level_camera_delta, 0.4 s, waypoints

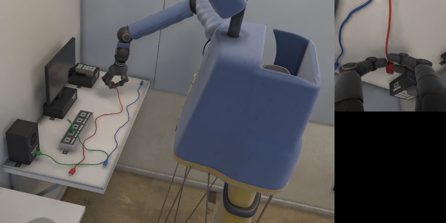R -157 1216 1958, -15 97 20, -90 -5 -43, 6, tips 0 -18 160, 15 2 159, -15 19 161. Base. Camera 1289, 7 57 82, 99 -13 0

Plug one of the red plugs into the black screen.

R502490446506465500494t500519488i500488493m500482491 B500500500
